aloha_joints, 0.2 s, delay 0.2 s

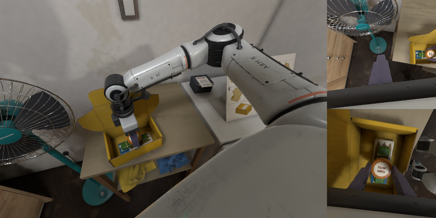R joints 98 25 -110 101 -86 73 -10, 436 -88 910, 0 -1 -100, -99 11 0, 57. L joints 142 49 -110 114 -71 86 -119, 443 210 1195, 37 0 -93, 0 -100 0, 0. Torso joints 397. Base. Head -33 46. Camera 138 -44 1367, 58 -38 -72, -55 -84 0
[2.481, 0.852, -1.916, 1.988, -1.235, 1.496, -2.080, 0.00, 1.712, 0.440, -1.912, 1.758, -1.493, 1.281, -0.178, 0.44, 0.397, 0.000, 0.000, 0.000, -0.581, 0.800]

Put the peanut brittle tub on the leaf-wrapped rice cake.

[2.481, 0.853, -1.916, 1.988, -1.235, 1.495, -2.081, 0.00, 1.697, 0.439, -1.920, 1.756, -1.511, 1.265, -0.172, 0.55, 0.397, 0.000, 0.000, 0.000, -0.582, 0.799]
